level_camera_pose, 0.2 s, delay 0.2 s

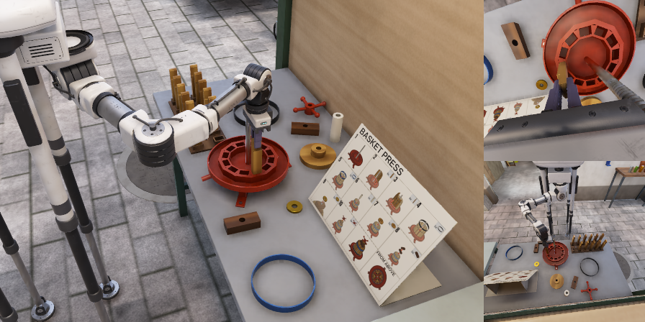R 36 863 1122, 0 100 0, -33 0 94, 11. Base. Camera 1798, -1 64 77, 100 1 0
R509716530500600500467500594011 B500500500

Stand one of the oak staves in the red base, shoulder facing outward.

R509716530500600500467500594030
